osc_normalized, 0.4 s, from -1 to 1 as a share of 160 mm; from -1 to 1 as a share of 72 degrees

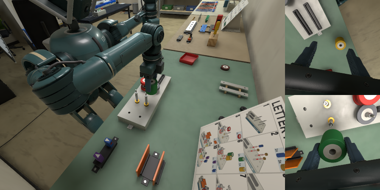R 416 -30 185, -1 0 -100, -1 100 0, 52. L 285 264 244, 0 0 -100, -77 64 0, 67. Base. Camera 585 -420 542, -34 63 -70, 90 44 -5

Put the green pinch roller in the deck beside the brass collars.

[-0.111, 0.002, -0.042, 0.000, 0.000, 0.000, 0.24, 0.000, 0.000, 0.000, 0.000, 0.000, 0.000, -0.21, 0.000, 0.000, 0.000]
